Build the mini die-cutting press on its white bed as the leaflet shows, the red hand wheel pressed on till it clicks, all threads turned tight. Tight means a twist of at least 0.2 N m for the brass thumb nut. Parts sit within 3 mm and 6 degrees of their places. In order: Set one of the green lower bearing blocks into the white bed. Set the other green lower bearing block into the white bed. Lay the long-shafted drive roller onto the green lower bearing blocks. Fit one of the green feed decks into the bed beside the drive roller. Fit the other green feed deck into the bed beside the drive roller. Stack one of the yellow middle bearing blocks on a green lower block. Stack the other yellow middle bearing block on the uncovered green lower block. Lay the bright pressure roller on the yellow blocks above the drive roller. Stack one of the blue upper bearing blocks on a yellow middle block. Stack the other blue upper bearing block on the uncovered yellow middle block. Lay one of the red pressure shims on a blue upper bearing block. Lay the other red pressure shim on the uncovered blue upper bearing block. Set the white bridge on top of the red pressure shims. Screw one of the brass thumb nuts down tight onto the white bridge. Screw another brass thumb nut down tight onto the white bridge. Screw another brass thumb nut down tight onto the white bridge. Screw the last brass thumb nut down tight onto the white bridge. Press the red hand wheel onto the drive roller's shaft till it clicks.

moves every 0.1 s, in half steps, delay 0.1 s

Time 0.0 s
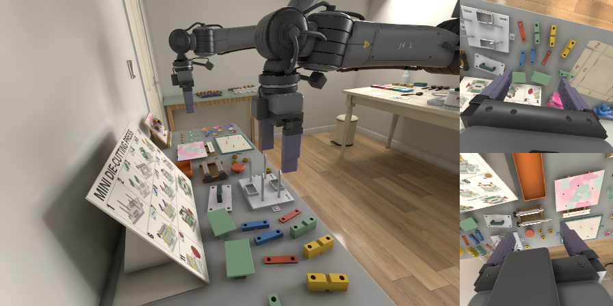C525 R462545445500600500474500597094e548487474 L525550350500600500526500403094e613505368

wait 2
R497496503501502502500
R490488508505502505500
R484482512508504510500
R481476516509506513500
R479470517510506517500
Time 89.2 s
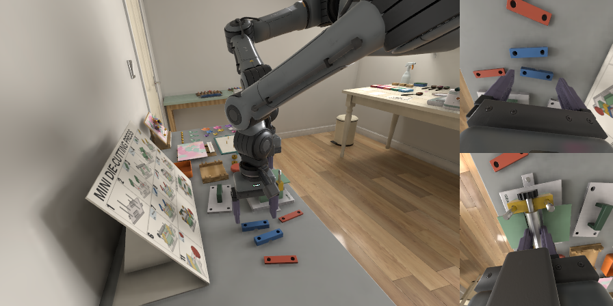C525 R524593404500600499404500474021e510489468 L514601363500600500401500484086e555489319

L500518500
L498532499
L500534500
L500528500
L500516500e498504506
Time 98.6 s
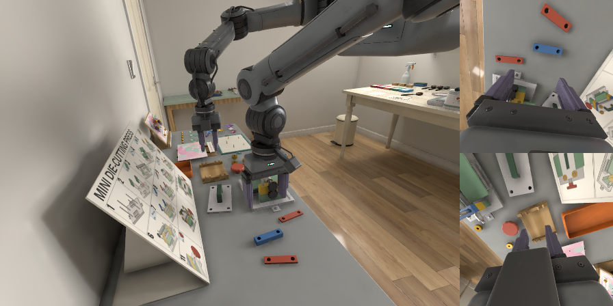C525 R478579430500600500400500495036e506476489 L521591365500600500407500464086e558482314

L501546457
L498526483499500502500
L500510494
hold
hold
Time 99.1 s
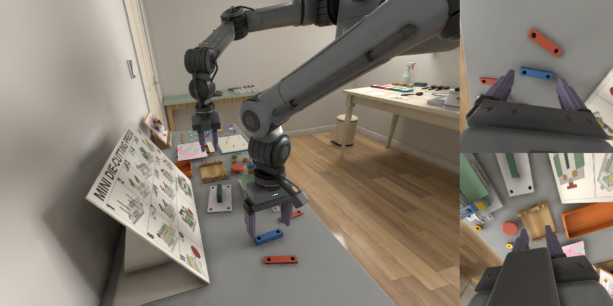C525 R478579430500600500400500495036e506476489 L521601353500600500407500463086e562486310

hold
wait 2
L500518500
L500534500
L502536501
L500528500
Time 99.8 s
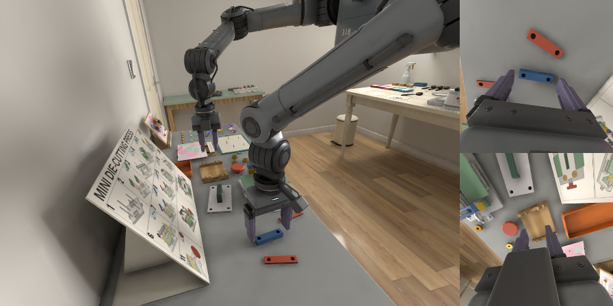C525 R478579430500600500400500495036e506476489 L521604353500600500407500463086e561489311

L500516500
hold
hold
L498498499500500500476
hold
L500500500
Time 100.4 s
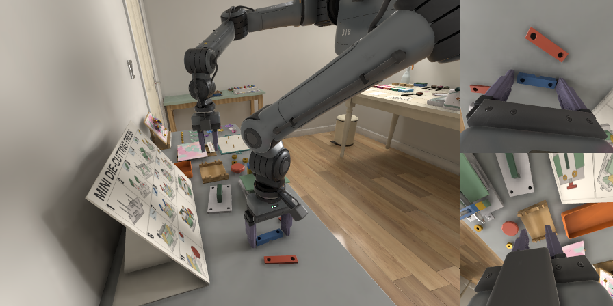C525 R478579430500600500400500495036e506476489 L522608353500600500407500463086e561491312

hold
hold
hold
L500496500
L501480504
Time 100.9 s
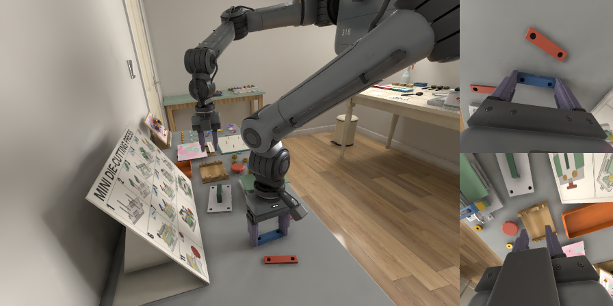C525 R478579430500600500400500495036e506476489 L522608353500600500407500463073e561491312

L501458511500502500500e498472493
L506436533500504500500e490460497
L509424556500506500500e483462508
L512424576501508498500e476466520
L514430587501510498500e468470533
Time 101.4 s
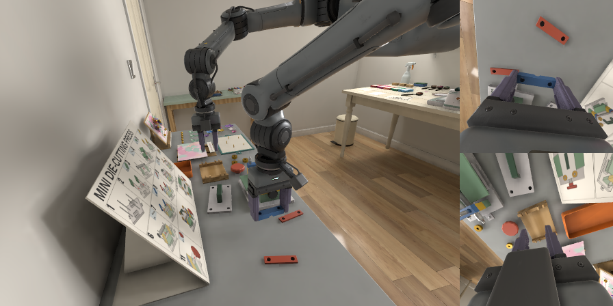C525 R478579430500600500400500495036e506477489 L523593363500600500406500466073e560484312

L517438592500510500500e464472542
L517444592500508500500e465478546
L513456580500506500500e465484551
L511474567501504498500e471492546
L509494542501504498500e484504529
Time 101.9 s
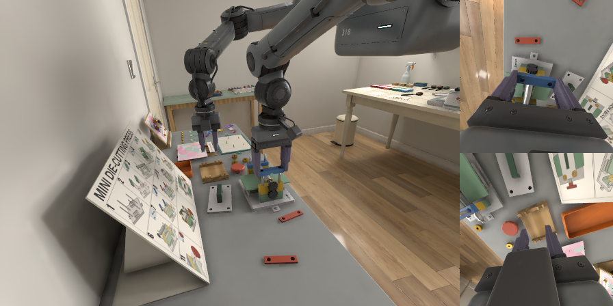C525 R478580430500600500400500495036e506476489 L527578386500600500404500474073e550477323

L502508517500502500500
L499510502
hold
hold
hold
hold
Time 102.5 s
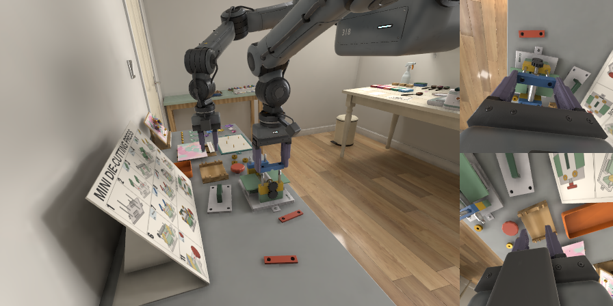C525 R478580430500600500400500495036e506476489 L528578390500600500403500475073e548478327

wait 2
L500504500
L499508502
L499510502
L500510500
L500510500
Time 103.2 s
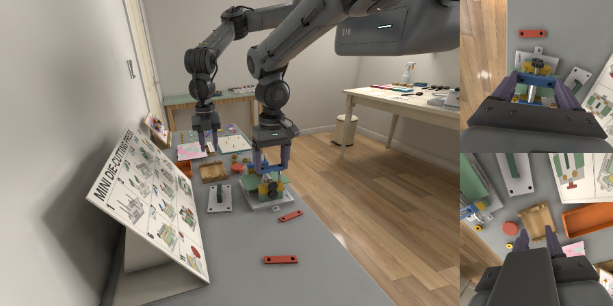C525 R478579430500600500400500495036e506476489 L528580390500600500403500475073e548479328

L500512500
L500512500
L500510500
L500510500
L500512500
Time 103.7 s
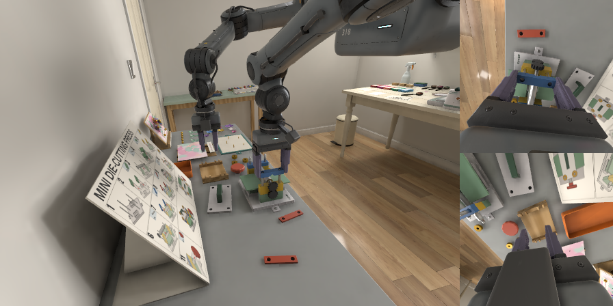C525 R478579430500600500400500495036e506476489 L528583390500600500403500475073e548481328

L500512500
L500510500
L500510500
L500510500
L500512500
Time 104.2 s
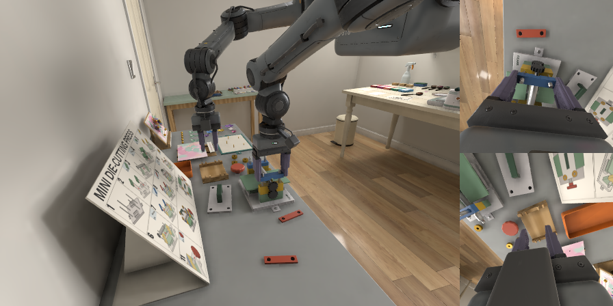C525 R478579430500600500400500495036e506476489 L528586390500600500403500475073e548483329

L500512500
L500510500
L498510499
L500512500
L500510500
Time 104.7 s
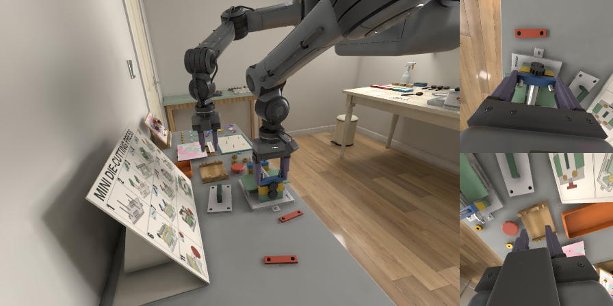C525 R478579430500600500400500495036e506476489 L528590390500600500403500474073e548485329

L500508500
hold
hold
L500500500
hold
hold
hold
L500500500500500500513
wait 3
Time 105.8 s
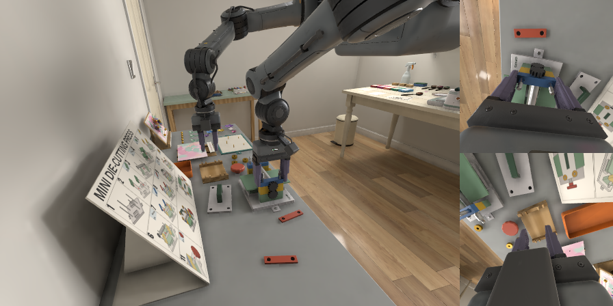C525 R478579430500600500400500495036e506476489 L528591390500600500403500475075e548486329

hold
hold
L500492500
L500470500500496500500
L504444495500494500500
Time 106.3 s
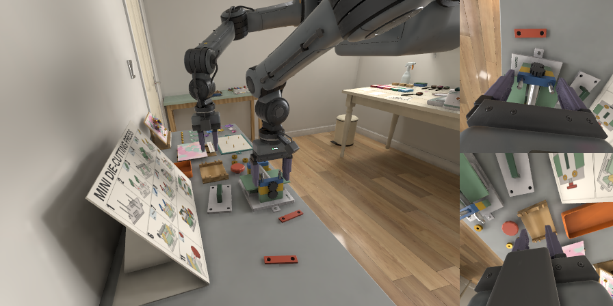C525 R478579430500600500400500495036e506476489 L528589390500600500403500474086e548485329

L514420481500488500500
L524436465500484500500
L534510451500482500500
L540576445501482498500e534538458
L539602448501484498500e534552468
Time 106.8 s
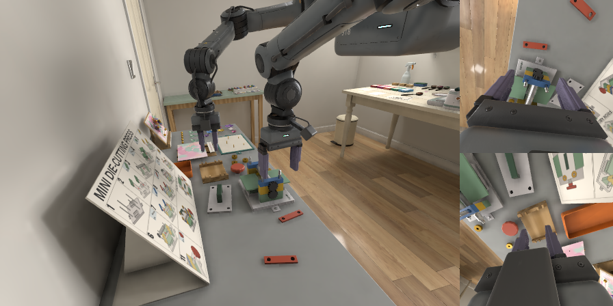C525 R478579430500600500400500495036e506476489 L534581382500600500408500461086e553480319

L529596454500486500500e532552475
L521576468
L513550483499496502500
L504522493
L501504498500500500500
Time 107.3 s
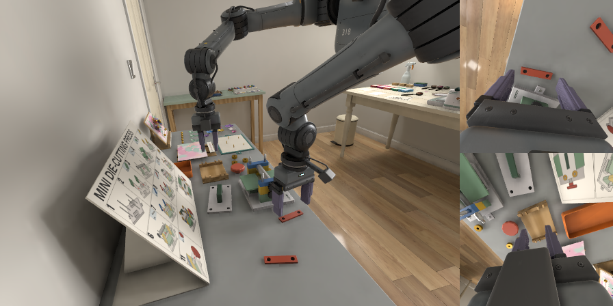C525 R478580430500600500400500495036e506476489 L540602373500600500412500453086e560491314

hold
hold
hold
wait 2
L499516502500504500500
L499532502500508500500
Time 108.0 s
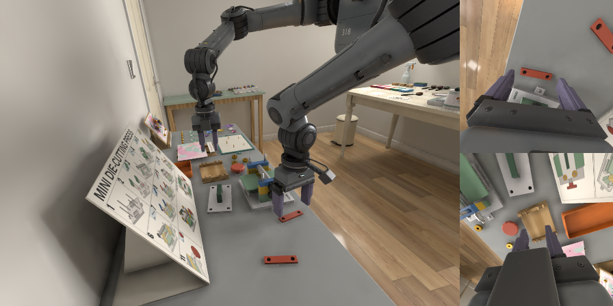C525 R478579430500600500400500495036e506476489 L540602373500600500411500454086e560492314

L499534502
L500528500
L501516498
hold
hold
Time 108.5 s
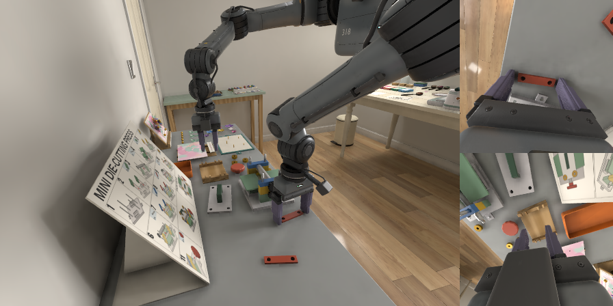C525 R478579430500600500400500495036e506476489 L540609373500600500410500457086e560496316

hold
L500500500500500500476
hold
hold
hold
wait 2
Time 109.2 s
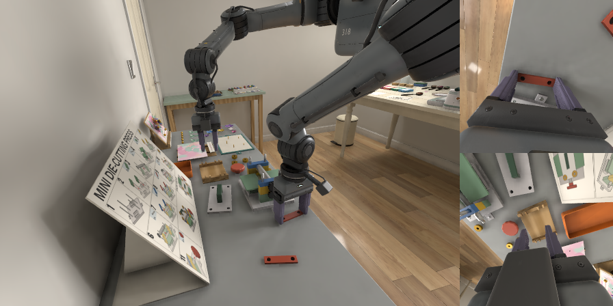C525 R478579430500600500400500495036e506476489 L540609373500600500410500457073e560496316

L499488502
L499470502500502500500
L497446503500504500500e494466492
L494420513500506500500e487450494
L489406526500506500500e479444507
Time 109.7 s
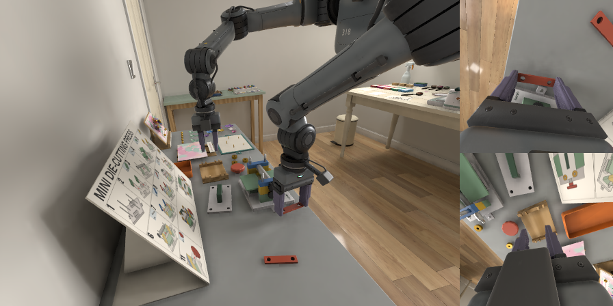C525 R478580430500600500400500495036e506476489 L540600374500600500409500459073e560492314

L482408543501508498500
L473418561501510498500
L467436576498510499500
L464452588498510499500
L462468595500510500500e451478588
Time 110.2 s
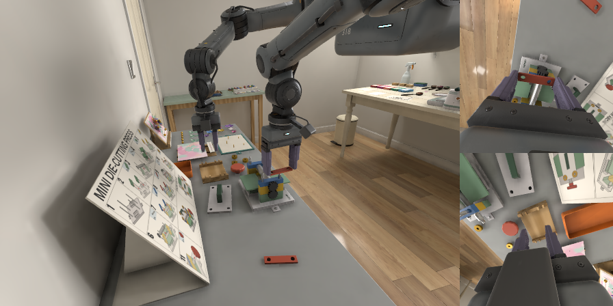C525 R478580430500600500400500495036e506476489 L533578389500600500406500466061e551480323

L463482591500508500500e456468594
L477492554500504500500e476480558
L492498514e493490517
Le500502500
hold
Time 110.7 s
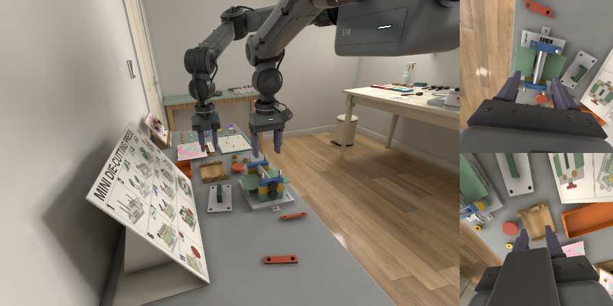C525 R478580430500600500400500495036e506477489 L526574404500600500404500471062e542474340

hold
hold
L510504478500502500524
L521510454500504500500
L533518424500506500500
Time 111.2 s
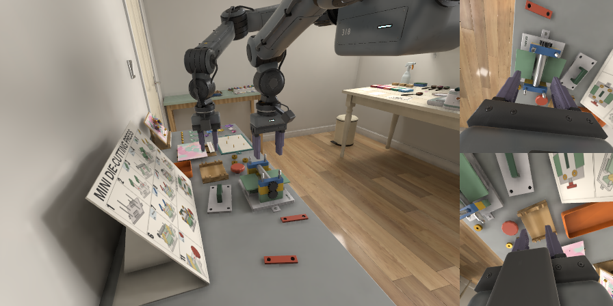C525 R478579430500600500400500495036e506476489 L528575401500600500404500472062e543475338

L542524406500508500500
L546536401500510500500e548504414
L542550406500510500500
L533574426500510500500
L524590449500510500500
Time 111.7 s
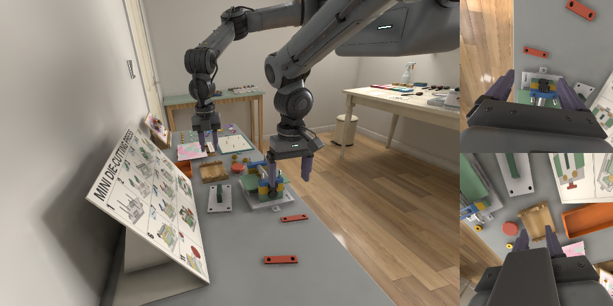C525 R478579430500600500400500495036e506477489 L539585376500600500402500480086e555477317

L514582473500506500500
L505560489500502500500
L501530498
L500508500
L498500499e497494503
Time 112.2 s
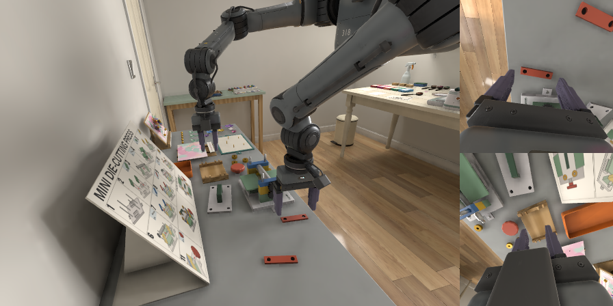C525 R478579430500600500400500495036e506477489 L542602371500600500401500484086e559488314

hold
hold
hold
hold
hold
L501516498500502500500
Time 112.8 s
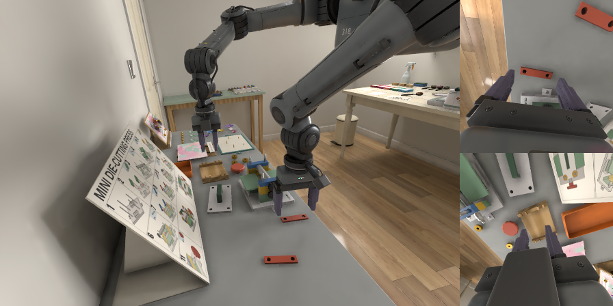C525 R478580430500600500400500495036e506476489 L541602371500600500401500484086e559487314

L503532497
L504534499
L502528501
L500516500
hold
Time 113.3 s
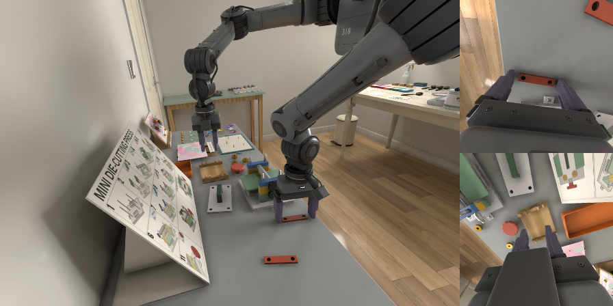C525 R478579430500600500400500495036e506476489 L542609370500600500401500485086e559492315

hold
hold
L500500500500500500476
hold
hold
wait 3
